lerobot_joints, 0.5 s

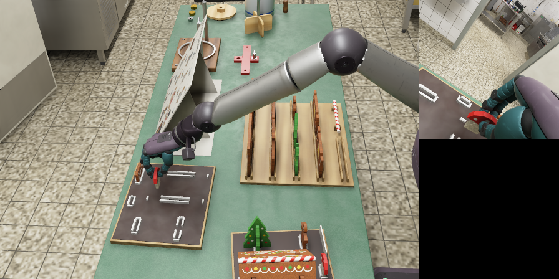R joints -2 60 -4 62 1 10 3, 813 6 119, 18 -1 -98, 98 -4 18, 4, tips 15 36 124, 24 54 126, 6 56 125, -10 43 56, -22 42 51. Torso joints 752. Base. Camera 521 968 1058, 11 -76 -64, -99 -10 -6
{"j1.pos": -1.6, "j2.pos": 60.4, "j3.pos": -3.5, "j4.pos": 61.8, "j5.pos": 0.5, "j6.pos": 10.4, "j7.pos": 3.0, "grip.pos": 4, "thumb_x.pos": 14.8, "thumb_y.pos": 36.3, "thumb_z.pos": 124.0, "index_x.pos": 24.2, "index_y.pos": 54.5, "index_z.pos": 125.5, "middle_x.pos": 5.8, "middle_y.pos": 55.5, "middle_z.pos": 125.1, "ring_x.pos": -10.0, "ring_y.pos": 42.9, "ring_z.pos": 55.9, "little_x.pos": -21.9, "little_y.pos": 41.9, "little_z.pos": 50.9, "t1.pos": 751.5, "forward.pos": 0.0, "left.pos": 0.0, "turn_left.pos": 0.0}

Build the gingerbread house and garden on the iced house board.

{"j1.pos": -2.4, "j2.pos": 81.0, "j3.pos": -5.2, "j4.pos": 25.7, "j5.pos": 0.7, "j6.pos": 25.9, "j7.pos": 5.7, "grip.pos": 0, "thumb_x.pos": 16.4, "thumb_y.pos": 47.4, "thumb_z.pos": 120.8, "index_x.pos": 22.5, "index_y.pos": 48.2, "index_z.pos": 122.8, "middle_x.pos": 6.2, "middle_y.pos": 51.4, "middle_z.pos": 123.0, "ring_x.pos": -10.3, "ring_y.pos": 42.3, "ring_z.pos": 56.2, "little_x.pos": -21.4, "little_y.pos": 41.5, "little_z.pos": 51.2, "t1.pos": 751.6, "forward.pos": -0.1, "left.pos": -0.1, "turn_left.pos": 0.0}
